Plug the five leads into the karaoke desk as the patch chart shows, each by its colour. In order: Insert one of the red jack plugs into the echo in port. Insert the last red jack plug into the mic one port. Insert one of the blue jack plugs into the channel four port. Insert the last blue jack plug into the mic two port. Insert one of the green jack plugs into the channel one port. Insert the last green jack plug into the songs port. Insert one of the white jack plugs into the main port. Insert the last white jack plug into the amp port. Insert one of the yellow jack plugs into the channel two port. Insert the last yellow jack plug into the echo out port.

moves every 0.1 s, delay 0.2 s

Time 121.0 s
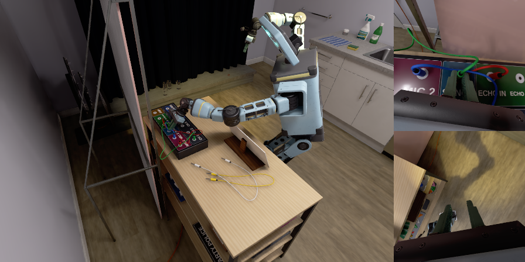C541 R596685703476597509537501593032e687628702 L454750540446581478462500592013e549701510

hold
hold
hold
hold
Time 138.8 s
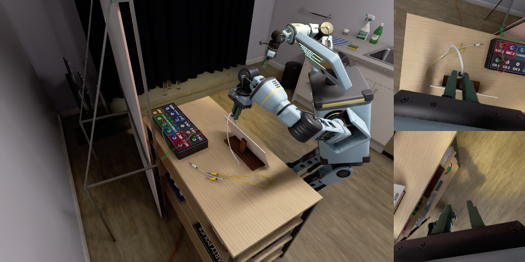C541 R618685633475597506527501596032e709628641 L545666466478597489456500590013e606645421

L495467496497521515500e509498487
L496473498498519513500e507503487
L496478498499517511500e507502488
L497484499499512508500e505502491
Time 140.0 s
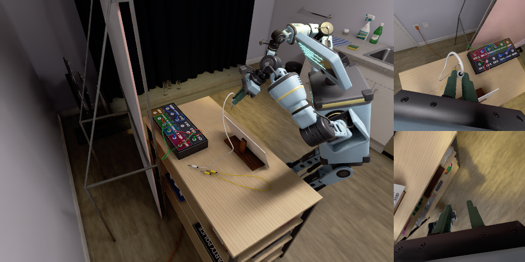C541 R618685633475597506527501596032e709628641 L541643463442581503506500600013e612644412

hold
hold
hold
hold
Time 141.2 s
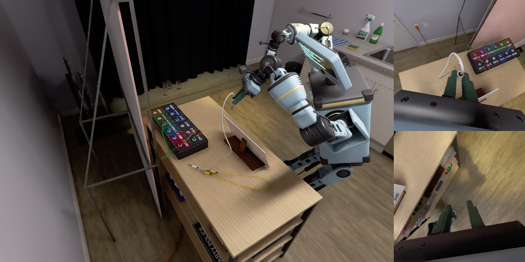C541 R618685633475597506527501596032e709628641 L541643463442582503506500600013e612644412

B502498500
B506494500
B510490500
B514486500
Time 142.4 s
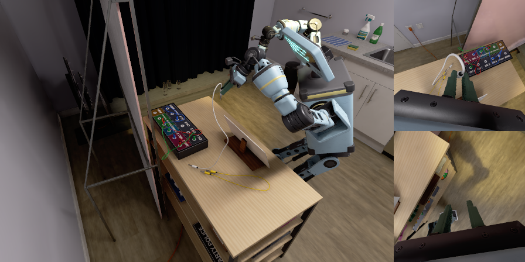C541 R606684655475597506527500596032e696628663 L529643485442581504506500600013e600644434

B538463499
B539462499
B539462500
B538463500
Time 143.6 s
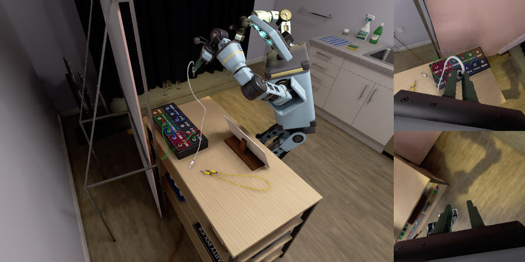C541 R574685713475597506527501596032e665628721 L496643543442582504506500600013e567644492

B516484499
B512488499
B507493500
B503497500
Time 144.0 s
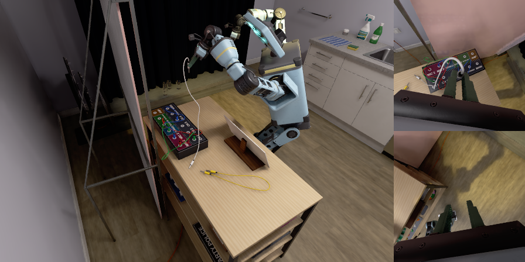C541 R568685724475597506527501596032e659628732 L490643555442582504506500600013e561644503

hold
hold
hold
hold
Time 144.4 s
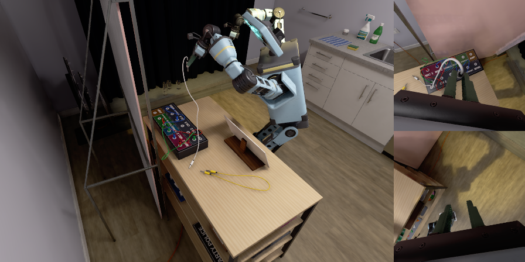C541 R567685726475597506527501596032e658628734 L489643557442582504506500600013e560644506

hold
hold
hold
hold
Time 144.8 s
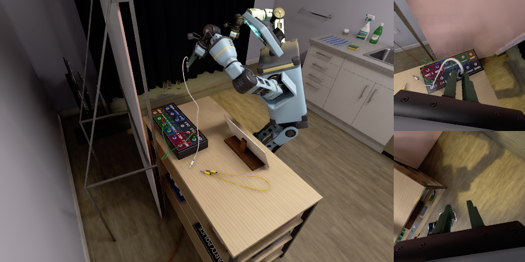C541 R567685726475597507527501596032e658628734 L489643557442582504506500600013e560644506

hold
L498497502
L496495504500501500500
L491499510500502500500
L485507515500503500500
L480518520500504500500
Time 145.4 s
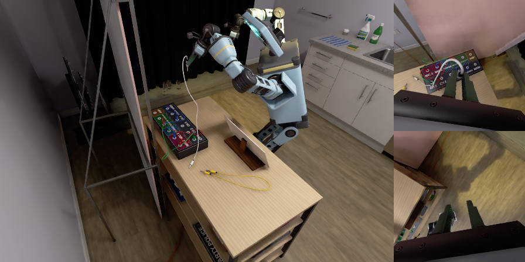C541 R567685726475597507527501596032e658628734 L488642558442582504507500600013e559643507

L478528523500504501500
L477537524500504501500
L478541523500504500500e488512509
L479542522500504500500
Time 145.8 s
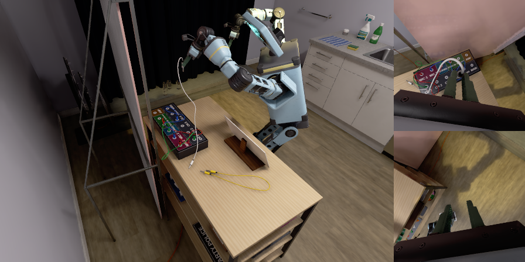C541 R567685726475597507527501596032e658628734 L480649566443582507512500599013e554645512

L480542522500503500500
L480544521500503500500
L479543521500503500500
L480543521500503500500
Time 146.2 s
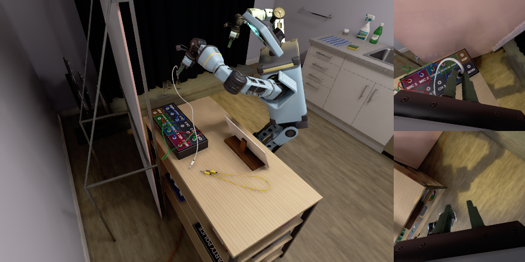C541 R567685726475597507527501596032e658628734 L471667576443582510517500598013e549651516

L481543521500503501500e488515516
L481543521500503501500e490515517
L481543520500503500500e489518519
L481544519500503500500e489521520
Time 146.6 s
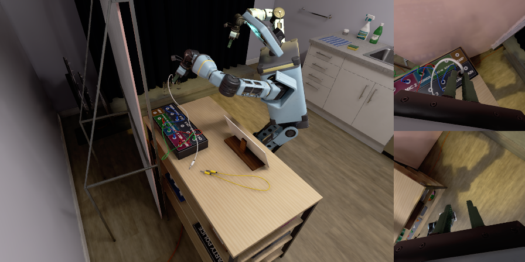C541 R567685726475597507527501596032e658628734 L462686586444582512521500598013e543659523

L481544519500503501500e490521521
L482547519500503500500e491522523
L483545518500504500500
L485545516500504501500
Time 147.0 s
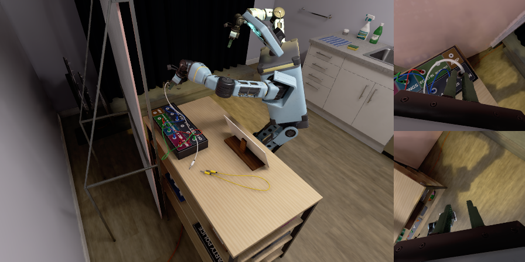C541 R567685726475597507527501596032e658628734 L453705594445582515526500597013e539668532

L488545514500503501500
L491542511500502500500
L493537507500501500500
L496527504
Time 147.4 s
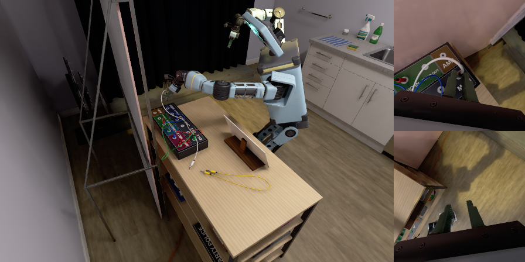C541 R567685726475597507527501596032e658628734 L447725602445582517531500595013e536679542

L498517502500501500500
L500507501
L500502500
L500500500
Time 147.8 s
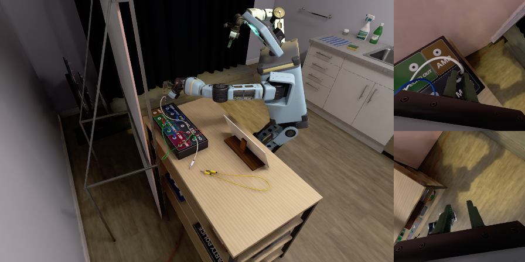C541 R567685726475597507527501596032e658628734 L445738604446582518532500595013e536686547

hold
hold
L502502500
L504505501e500498497
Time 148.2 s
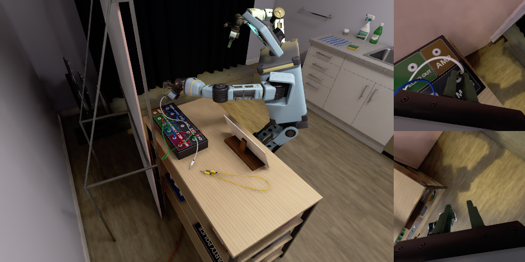C541 R567685726475597507527501596032e658628734 L445738604446582518532500595013e536686547

L503508501
L502508501
L501508500
L501508500
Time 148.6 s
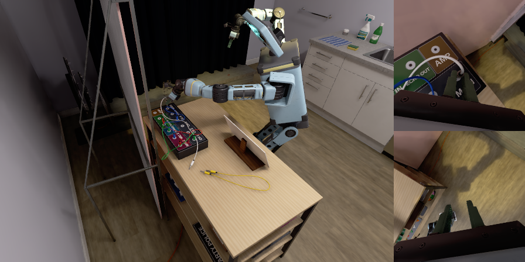C541 R567685726475597507527501596032e658628734 L446741604446582518532500595013e535686546

L500506500
L501505500
hold
hold
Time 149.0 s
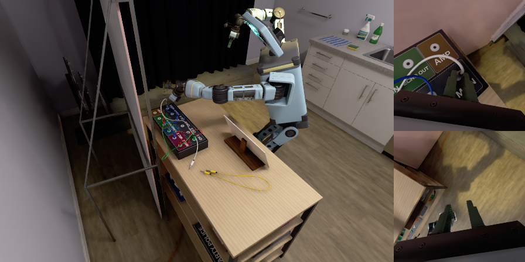C541 R567685726475597507527501596032e658628734 L446744604446582518532500595013e536688546

hold
L501502501
L501505501
L501507501
L501509501
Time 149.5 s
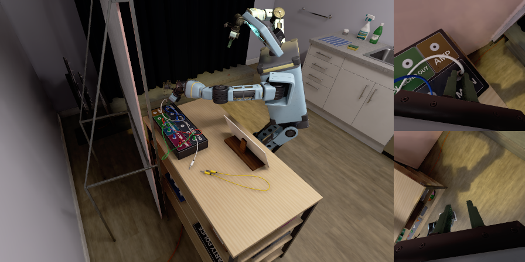C541 R567685726475597507527501596032e658628734 L446744604445582518532500595013e536688546

L501511501
L501512501
L501512501
L501515501
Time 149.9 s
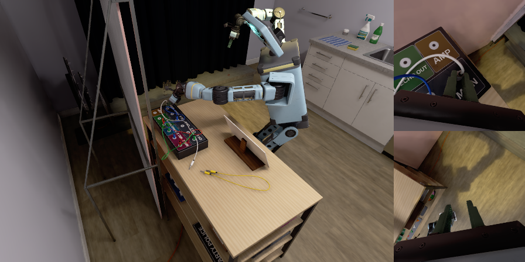C541 R567685726475597507527501596032e658628734 L446746604445581518532500595013e536689547

L501517501
L501521501
L501520501
L501515501
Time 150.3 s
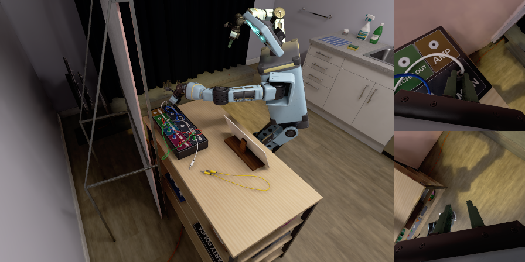C541 R567685726475597507527501596032e657628734 L446748604444581519531500595013e536690547

hold
L502515501
hold
hold
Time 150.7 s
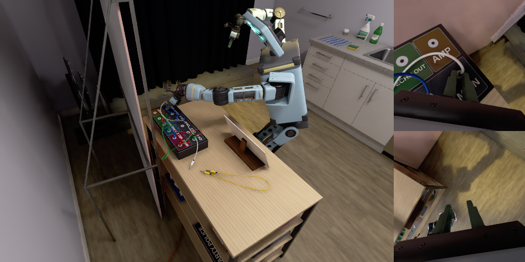C541 R568685726475597507527501596032e657628734 L446749604444581519531500595013e536692547

L501517501
L501518501
hold
L502517501
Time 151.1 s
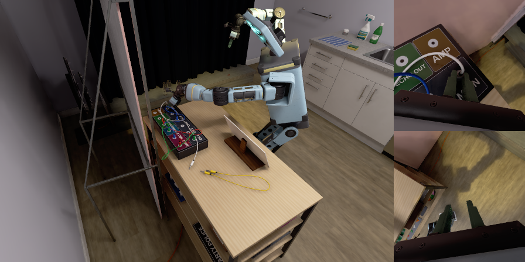C541 R568684726475597507527501596032e657628734 L446749604444581519531500595013e536692547

L502511501
L501504501
L501501501
L501499501
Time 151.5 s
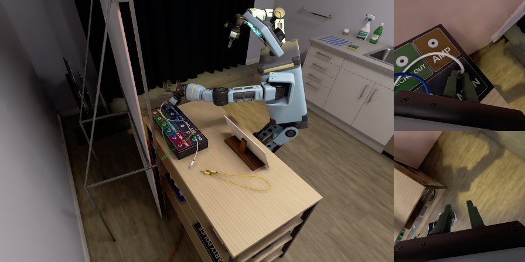C541 R567685726475597507527501596032e657628734 L446749604444581519532500595013e536692547

hold
hold
hold
hold
L502499501500500500520
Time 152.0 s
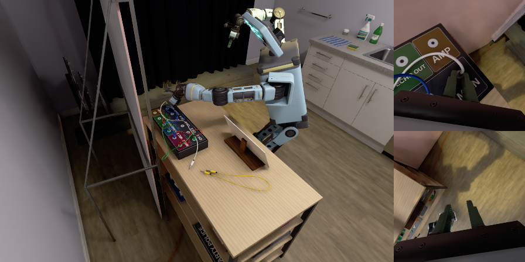C541 R567684726475597507527501596032e658628734 L445749604445582518532500595013e536691547

hold
hold
hold
L501498500
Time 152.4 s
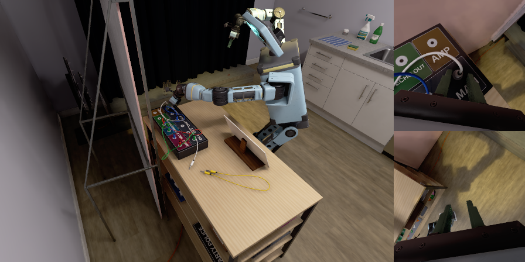C541 R567684726475597507527501596032e658628734 L446749604445581519532500595033e536691547

L503492499e499491496
L506483497499500499500
L510472496499500497500
L512465495498501493500
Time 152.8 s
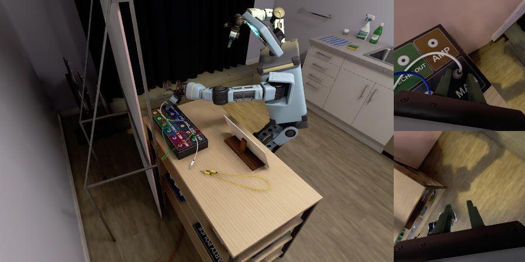C541 R567684726475597507527501596032e658628734 L447746604445582518532500595033e536690546

L511458494497502489500
L510459490494504485500
L510463487492507482500
L512470480492511483500
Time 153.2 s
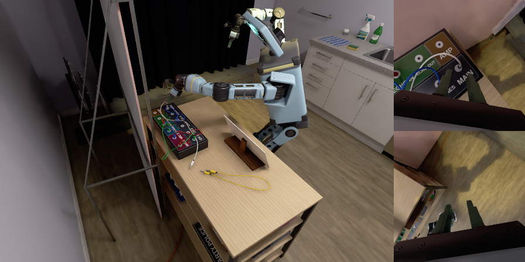C541 R567684726475597507527501596032e658628734 L452730601456588516534500594033e536681543

L515477471494514486500
L516484461495516490500
L516489454497517495500e505492458
L518494451499517498500e509493446
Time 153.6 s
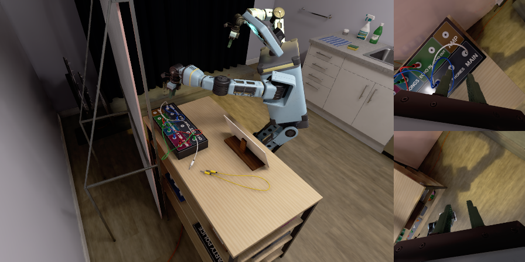C541 R567685726475597506527501596032e658628734 L458718591480597512551500586033e536674548

L519496449499517499500e513498445
L518495450500518499500
L518498449500518499500
L518496449499517499500
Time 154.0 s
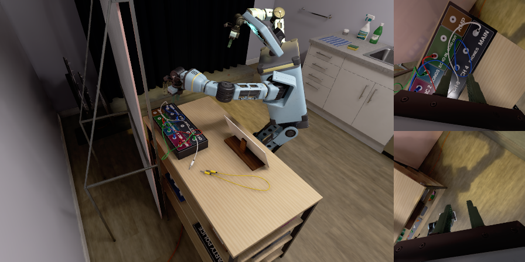C541 R567684726475597506527501596032e658628734 L465715570485598515572500570033e539671527

L519497448498517499500
L518496449497517498500
L518496448496516497500e516498475
L517496451495514497500e515496479
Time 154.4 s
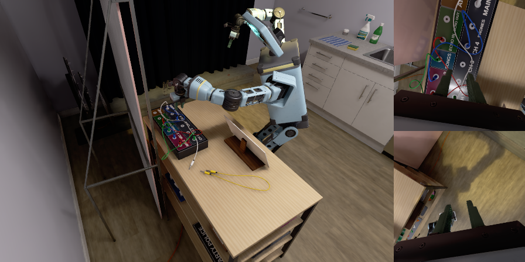C541 R567685726475597506527501596032e658628734 L473713547490598516587501549033e547673509

L516497456494512497500e513498483
L512497466495510498500e510498488
L508500477497506499500
L504499488498503500500
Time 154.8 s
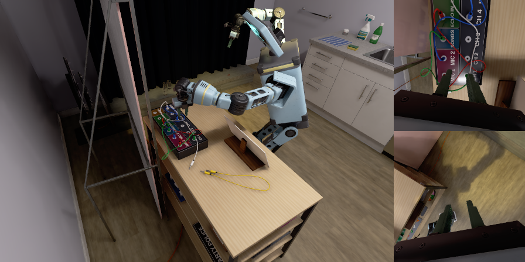C541 R567684726475597506527501596032e658628734 L480711527497599510595500530033e553672499

hold
L500500499
hold
hold
B502498500
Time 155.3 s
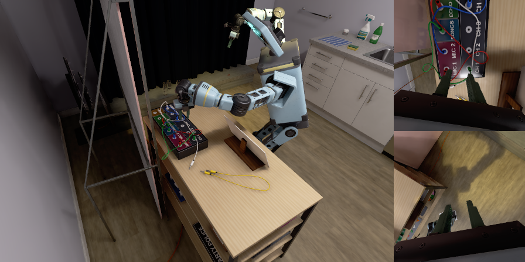C541 R567685726475597506527501596032e658628734 L481711522497600508597500526033e556672496

B509492500
B518484500
B527476500
B532472500
B532471500
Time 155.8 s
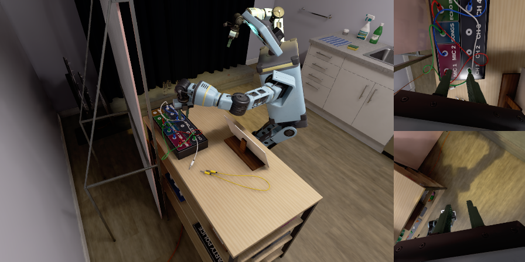C541 R565684729475597507527500596032e655627738 L479711525497600509597501526033e553672501

B528474499
B521481499
B512489500
hold
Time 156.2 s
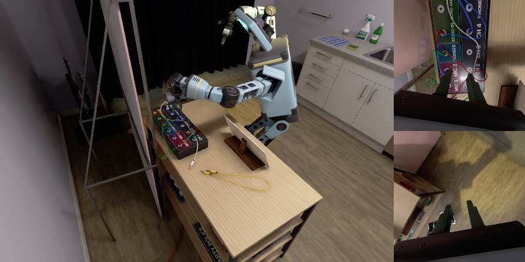C541 R555685746475597506528501596032e646628753 L469711543498600508597500526033e543672516

hold
hold
hold
hold
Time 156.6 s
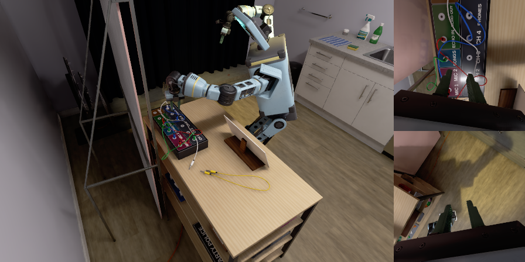C541 R553685749475597506527501596032e643628757 L467711546497600508597500526033e541672520

hold
hold
hold
L502501495499501500500
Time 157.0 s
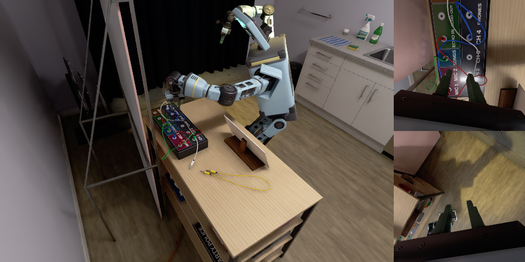C541 R553685749475597506528501596032e644628757 L467711546497600508597500526033e541672519

L505501488499502500500
L509502477497505499500
L512503467496508499500
L515505459494510498500
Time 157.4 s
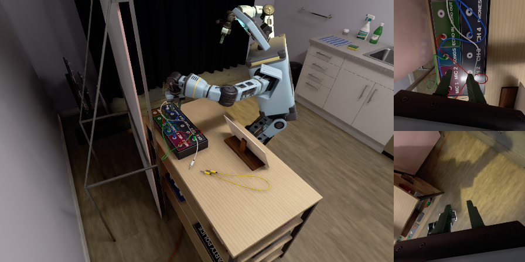C541 R553685749475597506528501596032e644628757 L468712543498600507597501524033e542672518

L517505454492512498500
L518505451491514499500
L518504451491514500500
L518504451491515500500
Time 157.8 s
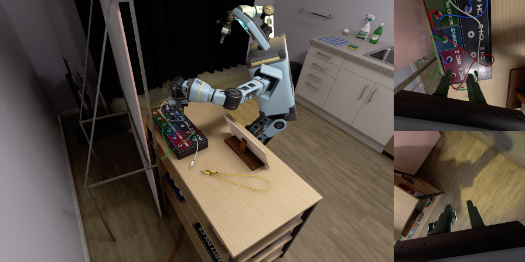C541 R553685749475597507527501596032e644628757 L474713526500600499600500510033e548674512

L518505451490516500500
L517505451490516501500
L516506451491515501500
L516511453491515502500
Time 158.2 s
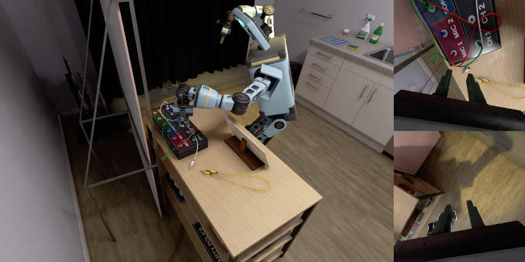C541 R553685749475597506527501596032e644628757 L481716505498599485599500487033e558677504

L514516457490516503500
L512519464491515503500
L509520473493512502500
L505518483495508502500
